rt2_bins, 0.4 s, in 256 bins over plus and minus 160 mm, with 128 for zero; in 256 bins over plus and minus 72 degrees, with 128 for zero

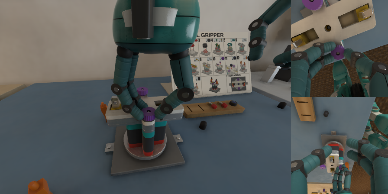R 344 -250 223, 0 31 -95, -100 -8 -2, 24, tips 0 -21 145, 12 20 147, -12 20 147. L 330 -45 146, 0 0 -100, -44 -90 0, 13, tips 0 15 145, 12 -15 146, -12 -16 146. Base. Head -9 30. Camera 197 -15 249, 85 -14 -51, -16 -99 0

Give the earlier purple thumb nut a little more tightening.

0 128 128 128 128 128 128 206 128 128 128 128 128 128 128 128 128 127 129 128 128 128 57 254 128 128 128 128 128 128 128 128 128 128 128 128 128 128
